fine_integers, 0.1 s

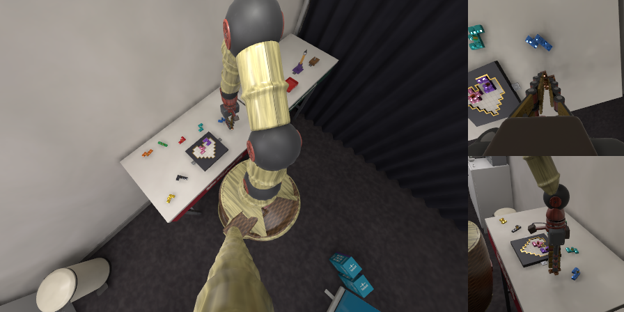R 420 -201 68, 0 0 -100, -28 -96 0, 9. Camera 18 149 892, 27 -25 -93, -69 -73 0
41981,-20126,6765,-31090,4438,62,907

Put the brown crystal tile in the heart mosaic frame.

41418,-17742,7728,-30603,7013,73,22
